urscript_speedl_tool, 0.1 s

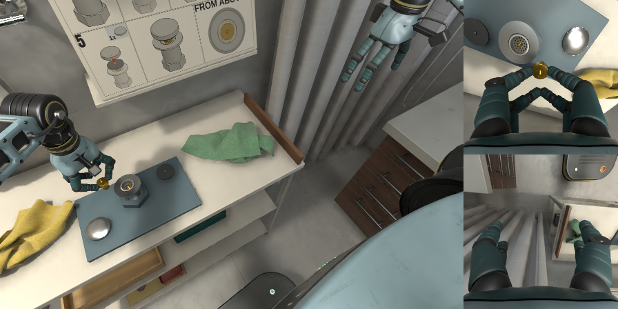R 318 344 472, 0 100 0, -82 0 -58, 112, tips 19 -66 131, 19 66 131, -19 66 131, -19 -66 131. L -327 516 291, 0 100 1, -60 0 -80, 18, tips 19 16 130, 19 -18 130, -19 -5 127, -19 5 127. Base. Camera 630, 0 82 57, 100 0 0

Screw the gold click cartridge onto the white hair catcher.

speedl(in_tool([0.000, 0.000, 0.000, 0.00, 0.00, 0.00]), a=5) # right
rq_move(0) # right
set_thumb([0.000, 0.000, 0.000]) # right
set_index([0.000, 0.000, 0.000]) # right
set_middle([0.000, 0.000, 0.000]) # right
set_ring([0.000, 0.000, 0.000]) # right
speedl(in_tool([0.060, -0.075, 0.012, 0.10, 0.01, -0.14]), a=5) # left
rq_move(248) # left
set_thumb([0.000, 0.009, 0.010]) # left
set_index([0.010, -0.002, 0.001]) # left
set_middle([0.000, -0.011, 0.012]) # left
set_ring([0.000, 0.000, 0.010]) # left
set_base([0.000, 0.000, 0.00])
